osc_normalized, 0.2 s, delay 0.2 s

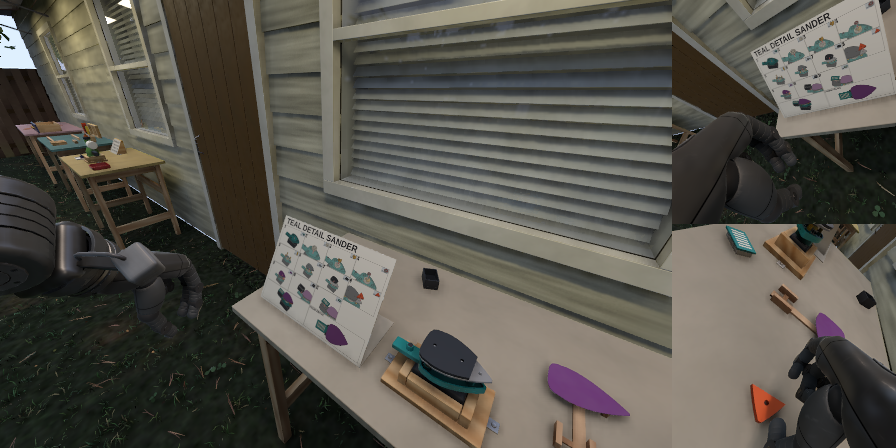R 245 -667 44, 3 4 -100, 60 80 5, 28, tips 16 17 107, 16 77 107, 7 43 75, -10 40 66, -21 40 60. L 370 220 324, 0 0 -100, -98 18 0, 19, tips 15 -30 124, 24 -63 125, 7 -64 125, -10 -41 66, -21 -39 60. Base. Camera 102 -3 615, 89 -1 -46, -1 -100 0

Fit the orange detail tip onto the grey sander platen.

[0.003, -0.005, -0.066, 0.000, 0.000, 0.000, 0.41, 0.000, 0.000, 0.000, 0.000, 0.000, 0.000, 0.000, 0.000, 0.000, 0.000, 0.000, 0.000, 0.000, 0.000, 0.000, 0.000, 0.000, 0.000, 0.000, 0.000, 0.000, 0.60, 0.000, 0.000, 0.000, 0.000, 0.000, 0.000, 0.000, 0.000, 0.000, 0.000, 0.000, 0.000, 0.000, 0.000, 0.000, 0.000, 0.000, 0.000]
